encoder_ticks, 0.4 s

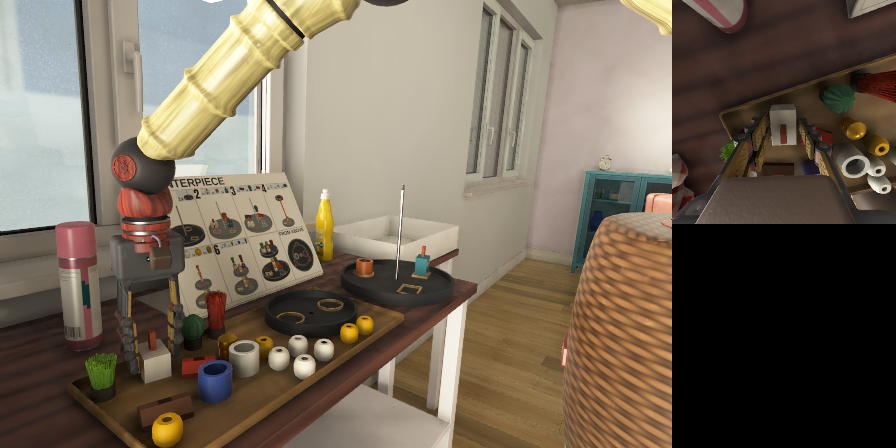R joints -21 60 22 52 0 46 40, 734 271 43, 0 0 -100, -33 -94 0, 47. Torso joints 328. Base. Camera 198 611 361, 53 -83 -19, -84 -54 4
1810,2727,2302,2636,2049,2573,2503,47,328,0,0,2048

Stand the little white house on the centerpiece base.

1810,2728,2301,2635,2049,2574,2503,34,328,0,0,2048
